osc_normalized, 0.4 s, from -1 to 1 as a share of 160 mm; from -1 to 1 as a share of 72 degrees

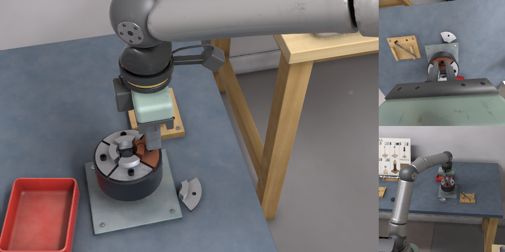R 564 -250 137, 0 0 -100, 2 100 0, 17. Camera 638 256 768, -16 -62 -77, -97 24 1

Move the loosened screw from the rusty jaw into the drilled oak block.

[-0.001, -0.001, -0.108, 0.000, 0.000, 0.000, 0.69]
